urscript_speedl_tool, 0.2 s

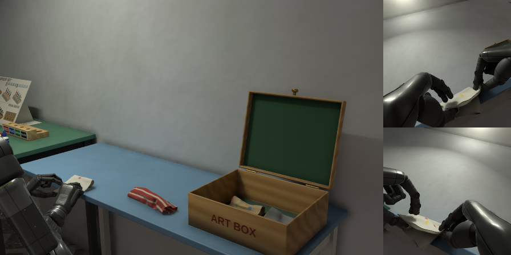R -441 604 1409, 20 30 93, 14 -95 27, 0, tips 14 40 125, 24 50 126, 3 50 126, -10 43 56, -22 42 51. L -521 609 1458, 88 31 37, -25 95 -19, 18, tips 15 -30 124, 24 -63 125, 7 -63 126, -10 -40 66, -21 -39 60. Base. Camera 615, 0 25 97, 100 1 0

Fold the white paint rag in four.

speedl(in_tool([0.000, 0.000, 0.000, 0.00, 0.00, 0.00]), a=5) # right
rq_move(255) # right
set_thumb([0.000, 0.000, 0.000]) # right
set_index([0.000, 0.000, 0.000]) # right
set_middle([0.000, 0.000, 0.000]) # right
set_ring([0.000, 0.000, 0.000]) # right
set_little([0.000, 0.000, 0.000]) # right
speedl(in_tool([0.005, 0.008, -0.003, 0.00, 0.00, 0.00]), a=5) # left
rq_move(233) # left
set_thumb([0.005, -0.032, -0.014]) # left
set_index([-0.005, 0.008, -0.005]) # left
set_middle([-0.005, 0.013, -0.010]) # left
set_ring([0.001, -0.001, -0.008]) # left
set_little([-0.001, 0.000, -0.011]) # left
set_base([0.000, 0.000, 0.00])
